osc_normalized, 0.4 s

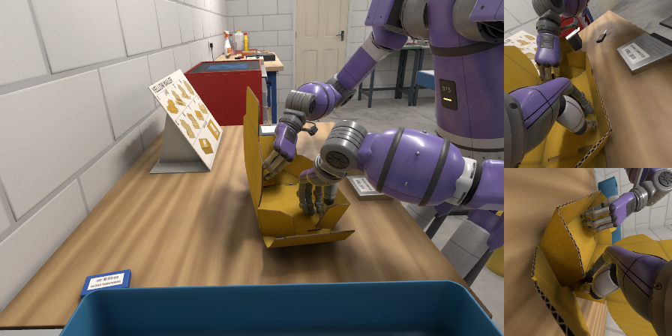R 475 -91 845, 65 -8 -76, 9 100 -3, 0, tips 15 40 124, 21 52 126, 2 50 124, -12 49 121. L 393 85 818, 0 -1 -100, -9 100 -1, 12, tips 16 -33 124, 21 -60 125, 4 -61 125, -12 -61 122. Base. Camera 650 695 1210, -16 -90 -39, -98 19 -4

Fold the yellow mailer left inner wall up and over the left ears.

[-0.010, 0.002, -0.029, -0.014, -0.070, -0.004, 1.00, 0.000, 0.000, 0.000, 0.000, 0.000, 0.000, 0.000, 0.000, 0.000, 0.000, 0.000, 0.000, 0.000, 0.000, 0.000, 0.000, 0.000, 0.000, 0.77, -0.004, -0.012, 0.002, -0.007, -0.004, -0.008, 0.000, 0.000, 0.000, 0.000, 0.000, 0.000, 0.000, 0.000, 0.000]
